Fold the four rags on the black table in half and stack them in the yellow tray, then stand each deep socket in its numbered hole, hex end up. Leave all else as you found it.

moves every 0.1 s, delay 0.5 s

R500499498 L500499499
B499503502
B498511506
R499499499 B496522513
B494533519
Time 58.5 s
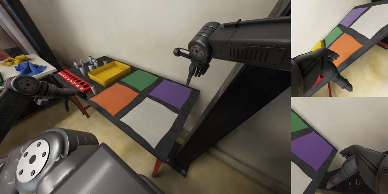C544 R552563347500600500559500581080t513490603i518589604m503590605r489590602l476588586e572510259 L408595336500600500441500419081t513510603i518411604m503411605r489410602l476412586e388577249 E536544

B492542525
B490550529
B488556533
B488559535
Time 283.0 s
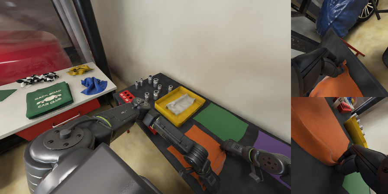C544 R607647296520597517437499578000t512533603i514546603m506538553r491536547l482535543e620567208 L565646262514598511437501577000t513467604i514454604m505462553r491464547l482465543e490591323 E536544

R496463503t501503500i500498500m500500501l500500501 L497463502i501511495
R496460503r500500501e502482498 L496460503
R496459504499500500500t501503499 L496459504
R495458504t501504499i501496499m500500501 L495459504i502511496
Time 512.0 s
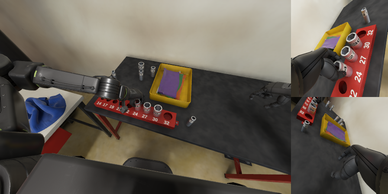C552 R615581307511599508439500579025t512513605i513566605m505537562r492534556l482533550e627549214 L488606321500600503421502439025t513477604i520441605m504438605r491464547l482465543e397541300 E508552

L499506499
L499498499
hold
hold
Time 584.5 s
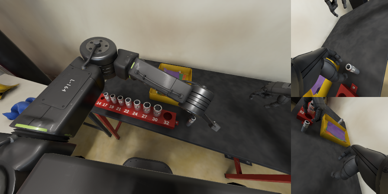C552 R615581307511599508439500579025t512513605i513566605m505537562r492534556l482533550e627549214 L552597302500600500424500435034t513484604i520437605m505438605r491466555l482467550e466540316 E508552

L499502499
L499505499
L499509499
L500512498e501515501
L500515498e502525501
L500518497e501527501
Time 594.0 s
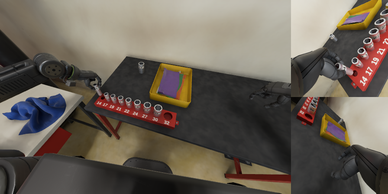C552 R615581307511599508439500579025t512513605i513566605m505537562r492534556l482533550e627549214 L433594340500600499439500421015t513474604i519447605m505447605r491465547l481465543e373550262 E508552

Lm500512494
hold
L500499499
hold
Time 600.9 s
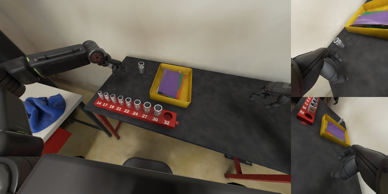C552 R615580307511599508439500579025t512513605i513566605m505537562r492534556l482533550e627549214 L459595370500600500451500413042t513488604i520434605m505433605r491466555l482467549e394547298 E508552

L529502535501494500500t500503500i500497500m500498500
L529501535501494500500m500498500
L529501534501494500500t500502500i500498500m500497500
L526502531501494500500
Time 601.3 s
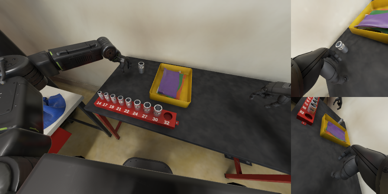C552 R615581307511599508439500579025t512513605i513566605m505537562r492534556l482533550e627549214 L469596381500600499457499410047t512491604i520431605m505430605r491466555l482467549e406547307 E508552

L523502527501495500500t500502500i500498500
L518501522501496500500
L513500516501497500500
L507500510
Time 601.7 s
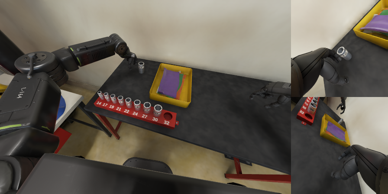C552 R615581307511599508439500579025t512513605i513566605m505537562r492534556l482533550e627549213 L478596392500600499463499407053t512493604i520428605m505428605r491466555l482467549e420548314 E508552

hold
hold
hold
hold
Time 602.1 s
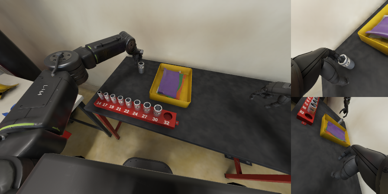C552 R615581307511599508439500579025t512513605i513566605m505537562r492534556l482533550e627549213 L486597402500600499468499405056t512495604i520426605m505426605r491466555l482467549e435550318 E508552

B501500500
B508499500
B518497500
B524496500
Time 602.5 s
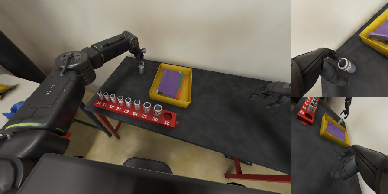C552 R615581307511599508439500579025t512513605i513566605m505537562r492534556l482533550e627549213 L488597404500600499469499405057t512496604i520426605m505426605r491466555l482467549e440550319 E508552

B519497500
hold
hold
hold
hold
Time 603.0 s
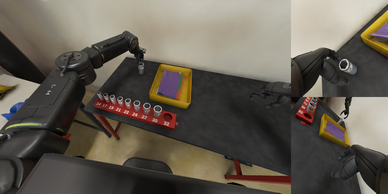C552 R615580308511599509439500579025t512513605i513566605m505537562r492534556l482533550e628549215 L488596405500600500469500405057t512496604i520426605m505426605r491466555l482467549e441551320 E508552

hold
hold
hold
hold
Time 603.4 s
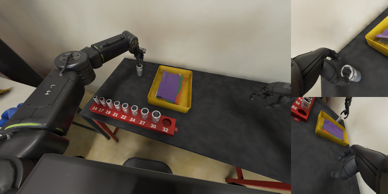C552 R615581306511599508439500579025t512513605i513566605m505537562r492534556l482533550e627549212 L488597404500600499470499405057t512496604i520426605m505426605r491466555l482467549e439550318 E508552

hold
hold
hold
L499501499
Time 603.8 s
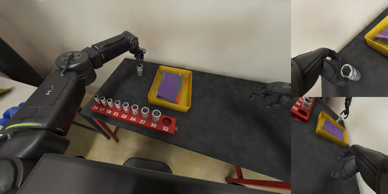C552 R615581307511599508439500579025t512513605i513566605m505537562r492534556l482533550e627549213 L488597404500600499469499405057t512496604i520426605m505426605r491466555l482467549e440550318 E508552

L498503498
L498507498
L498510498
L499514499
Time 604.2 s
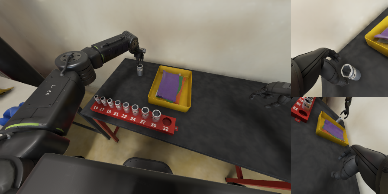C552 R615581307511599508439500579025t512513605i513566605m505537562r492534556l482533550e627549213 L488597404500600500470500405057t512496604i520426605m505426605r491466555l482467549e440550319 E508552

L499516499
L499517498
L499518498
L498516498
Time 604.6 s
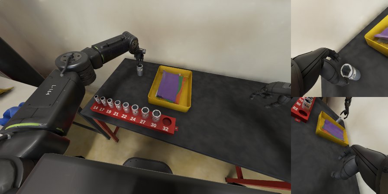C552 R615581307511599508439500579025t512513605i513566605m505537562r492534556l482533550e627549213 L488598404500600500470500405057t512496604i520426605m505426605r491466555l482467549e440551319 E508552

L498515498
L498512498
L499509499
L499505499
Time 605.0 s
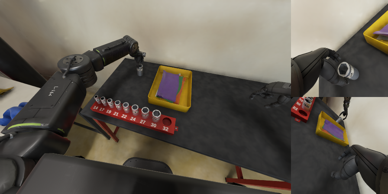C552 R615581307511599508439500579025t512513605i513566605m505537562r492534556l482533550e627549213 L488603404500600500469499405057t512496604i520426605m505426605r491466555l482467549e440553319 E508552

hold
hold
hold
Lt500496500i500504500m500503500l501501501
